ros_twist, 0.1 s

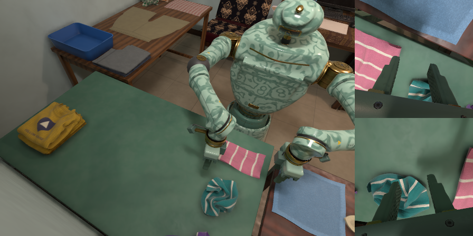R 691 -86 883, 14 0 -99, -96 -25 -13, 41. L 613 157 896, 1 0 -100, 98 20 1, 44. Base. Camera 1053 -38 1541, -57 -29 -77, -49 87 3

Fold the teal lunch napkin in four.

right_twist: {linear: {x: 0.084, y: 0.104, z: -0.042}, angular: {x: 0.08, y: -0.08, z: -0.55}}
right_gripper: {position: 0.041}
left_twist: {linear: {x: -0.043, y: 0.049, z: 0.015}, angular: {x: -0.02, y: -0.02, z: -0.44}}
left_gripper: {position: 0.044}
cmd_vel: {linear: {x: 0.000, y: 0.000}, angular: {z: 0.00}}
